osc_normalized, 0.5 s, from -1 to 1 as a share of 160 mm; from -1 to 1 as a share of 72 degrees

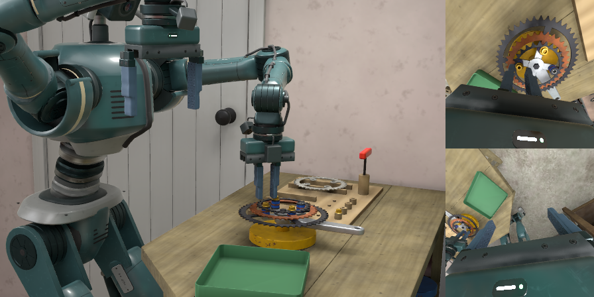R 436 -400 1206, 0 1 -100, -39 -92 0, 110. L 448 20 963, 0 0 -100, 75 67 0, 22. Base. Camera 945 -1261 1339, -42 89 -20, 90 43 1

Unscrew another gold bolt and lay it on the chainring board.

[0.000, 0.000, 0.000, 0.000, 0.000, 0.000, -1.00, 0.001, -0.005, -0.084, -0.003, 0.006, -0.003, 0.66, 0.000, 0.000, 0.000]
